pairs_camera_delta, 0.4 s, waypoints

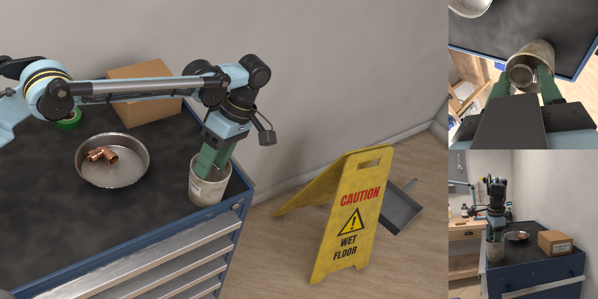R -28 33 963, -37 79 48, 55 -23 81, 50. Camera 1784, 16 -67 -73

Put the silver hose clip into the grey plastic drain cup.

position x=+0 y=+0 z=+0 grip=+15
